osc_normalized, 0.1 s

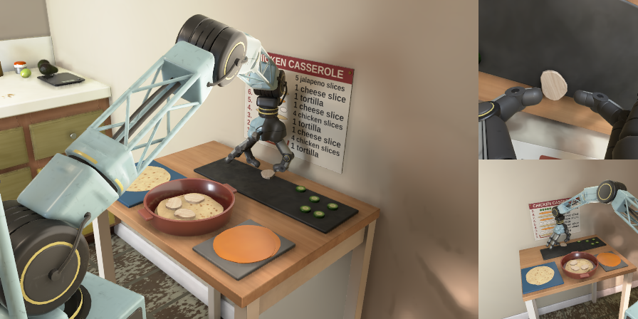R 929 23 892, 0 -1 -100, 0 100 -1, 46, tips 0 -36 158, 30 125 157, 0 34 160, -30 124 157. Base. Camera -273 -534 1496, 80 44 -40, 49 -87 2

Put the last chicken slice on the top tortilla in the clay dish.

[-0.004, -0.007, -0.008, 0.000, 0.000, 0.019, 0.40, 0.000, 0.000, 0.000, 0.000, 0.000, 0.000, 0.000, 0.000, 0.000, 0.000, 0.000, 0.000, 0.000, 0.000, 0.000]
